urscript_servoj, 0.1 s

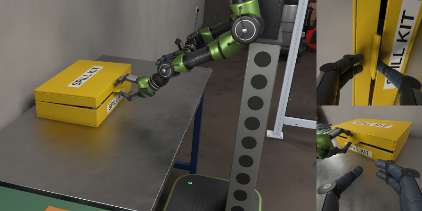R joints -13 -31 91 86 -62 -11, 312 -10 134, 73 58 -37, 62 -78 0, 23, tips 0 -20 146, 12 19 147, -12 20 147. L joints -7 -26 87 -13 -21 18, 433 205 97, 99 1 -17, -17 0 -99, 20, tips 0 19 145, 12 -18 147, -12 -18 147. Torso joints 838. Base. Camera -96 1570 713, 23 -87 -43, -96 -27 4
servoj([-0.2325, -0.5440, 1.5945, 1.5008, -1.0885, -0.1936]) # right
rq_move(209) # right
set_thumb([0.000, -0.020, 0.146]) # right
set_index([0.012, 0.019, 0.147]) # right
set_middle([-0.012, 0.020, 0.147]) # right
servoj([-0.1179, -0.4612, 1.5108, -0.2337, -0.3588, 0.3112]) # left
rq_move(214) # left
set_thumb([0.000, 0.019, 0.145]) # left
set_index([0.012, -0.018, 0.147]) # left
set_middle([-0.012, -0.018, 0.147]) # left
set_torso([0.838])
set_base([0.000, 0.000, 0.0000])

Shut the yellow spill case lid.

servoj([-0.2321, -0.5441, 1.5940, 1.5015, -1.0891, -0.1946]) # right
rq_move(210) # right
set_thumb([0.000, -0.021, 0.146]) # right
set_index([0.012, 0.020, 0.147]) # right
set_middle([-0.012, 0.019, 0.147]) # right
servoj([-0.1231, -0.4461, 1.4498, -0.3116, -0.2920, 0.3919]) # left
rq_move(220) # left
set_thumb([0.000, 0.017, 0.144]) # left
set_base([0.000, 0.000, 0.0003])
